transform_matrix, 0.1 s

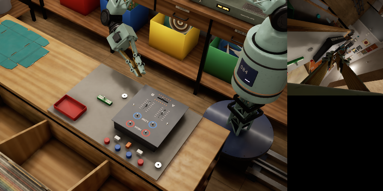R 712 -154 121, 5 96 -27, -67 23 70, 12. Base. Camera 1252 761 1154, -35 -56 -75, -87 49 4
matrix: -0.737 -0.674 0.048 0.712 -0.146 0.228 0.963 -0.154 -0.660 0.702 -0.266 0.121; gripper: 0.012
base: 0.000 0.000 0.000

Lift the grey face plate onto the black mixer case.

matrix: -0.821 -0.525 0.227 0.700 0.101 0.258 0.961 -0.156 -0.563 0.811 -0.158 0.118
